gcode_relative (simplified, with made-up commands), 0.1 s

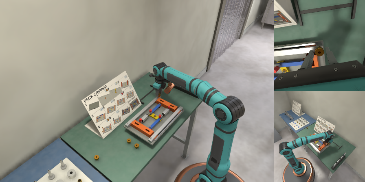R 636 -180 107, 0 0 -100, 10 -100 0, 40. Base. Camera -21 850 1130, 50 -59 -63, -77 -63 -2

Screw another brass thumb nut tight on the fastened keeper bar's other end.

G91 G1 X0.0 Y0.2 Z3.8 A0.0 B0.0 C0.6 S40.3
